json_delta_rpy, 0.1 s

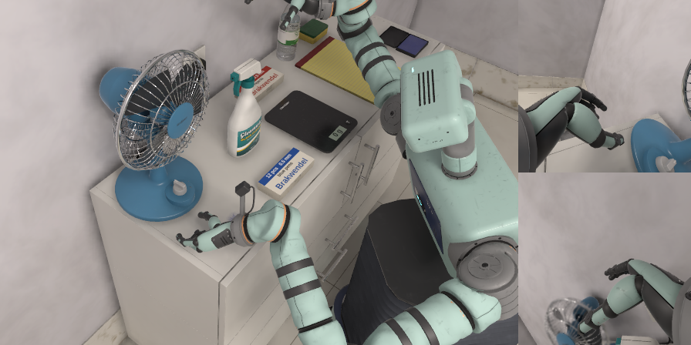R 499 -297 415, 80 58 -17, 60 -77 22, 81, tips 13 -10 103, 18 89 104, 3 90 105. L 680 1 103, 45 -76 -46, -75 -60 26, 32, tips 13 -8 105, 13 -70 106, 5 -37 62. Camera 697 646 982, -15 -66 -74, -99 15 7

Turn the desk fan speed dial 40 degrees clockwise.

{"left": {"position": {"x": -0.7, "y": -23.0, "z": -4.9}, "rotation": {"roll": 2.3, "pitch": -0.4, "yaw": 0.7}, "grip": 0.41}}
